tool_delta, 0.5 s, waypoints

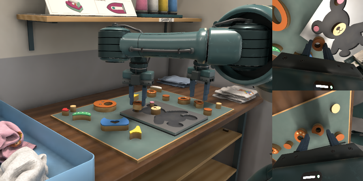R 282 339 1126, 0 100 0, 67 0 -74, 57. L 16 328 981, 1 100 -2, 96 -1 -27, 35. Base. Camera 401, 1 28 96, 100 -3 0

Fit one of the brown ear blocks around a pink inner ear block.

R503501505500500500500 L541487501501501466496 B500500500
